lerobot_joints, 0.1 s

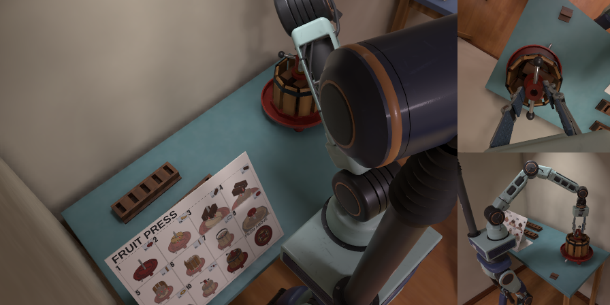R joints 11 45 -38 84 29 61 78, 494 -326 1011, 0 0 -100, -73 68 0, 48. Torso joints 423. Base. Camera -132 437 1919, 47 -33 -82, -65 -75 -7
{"j1.pos": 10.9, "j2.pos": 45.1, "j3.pos": -37.6, "j4.pos": 83.7, "j5.pos": 29.2, "j6.pos": 61.2, "j7.pos": 78.1, "grip.pos": 35, "t1.pos": 423.3, "forward.pos": 0.0, "left.pos": 0.0, "turn_left.pos": 0.0}

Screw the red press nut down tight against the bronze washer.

{"j1.pos": 10.8, "j2.pos": 44.1, "j3.pos": -38.1, "j4.pos": 82.8, "j5.pos": 28.5, "j6.pos": 62.9, "j7.pos": 78.6, "grip.pos": 35, "t1.pos": 423.4, "forward.pos": -0.1, "left.pos": -0.1, "turn_left.pos": 0.0}
